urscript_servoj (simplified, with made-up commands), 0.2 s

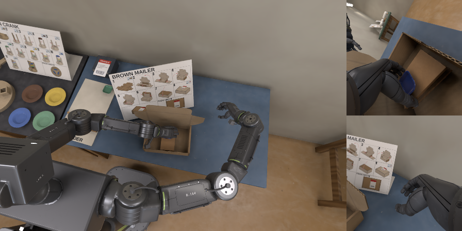R joints 50 66 -49 56 123 -64 -33, 548 -462 190, -7 50 -86, 97 25 7, 28, tips 13 19 104, 18 60 105, 4 60 105, -10 60 103, -23 62 92. L joints 53 -7 -90 78 32 -51 6, 413 -233 52, 29 5 -96, -15 99 0, 70, tips 13 3 105, 18 -81 105, 3 -78 106, -10 -78 102, -23 -79 90. Torso joints 784. Base. Camera 133 -323 1098, 35 8 -93, 25 -97 1
right: servoj([0.8804, 1.1545, -0.8614, 0.9851, 2.1474, -1.1220, -0.5796])
right: rq_move(165)
right: set_thumb([0.013, 0.019, 0.104])
right: set_index([0.018, 0.060, 0.105])
right: set_middle([0.004, 0.060, 0.105])
right: set_ring([-0.010, 0.060, 0.103])
right: set_little([-0.023, 0.062, 0.092])
left: servoj([0.9199, -0.1164, -1.5675, 1.3533, 0.5607, -0.8914, 0.1066])
left: rq_move(34)
left: set_thumb([0.013, 0.003, 0.105])
left: set_index([0.018, -0.081, 0.105])
left: set_middle([0.003, -0.078, 0.106])
left: set_ring([-0.010, -0.078, 0.102])
left: set_little([-0.023, -0.079, 0.090])
set_torso([0.784])
set_base([0.000, 0.000, 0.0000])

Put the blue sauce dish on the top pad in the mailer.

right: servoj([0.8790, 1.1565, -0.8611, 0.9887, 2.1482, -1.1204, -0.5786])
right: set_thumb([0.013, 0.020, 0.105])
right: set_middle([0.003, 0.060, 0.105])
left: servoj([0.9275, -0.1098, -1.5623, 1.3863, 0.5603, -0.9182, 0.1173])
left: rq_move(32)
left: set_thumb([0.013, 0.001, 0.104])
left: set_index([0.018, -0.083, 0.105])
left: set_middle([0.003, -0.079, 0.105])
left: set_ring([-0.010, -0.079, 0.102])
left: set_little([-0.023, -0.080, 0.090])
set_base([0.000, 0.000, -0.0001])
